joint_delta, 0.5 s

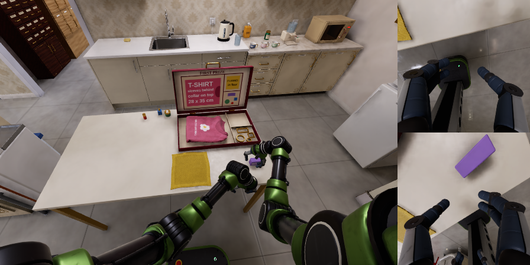R joints 28 17 78 43 -89 100, 567 -384 103, 3 5 -100, -58 -81 -6, 53, tips 0 -36 146, 12 35 147, -12 35 147. L joints -53 24 69 30 -69 120, 403 -268 104, 7 2 -100, -29 -96 -4, 52, tips 0 35 145, 12 -34 147, -12 -34 147. Torso joints 734. Base. Head -6 49. Camera 112 -13 937, 65 -6 -75, -10 -100 0

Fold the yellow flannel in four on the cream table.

R434421607468562621469t500523494i500482497m500481497 L588378670457509625484t500496500i500505500m500504500 B500500500
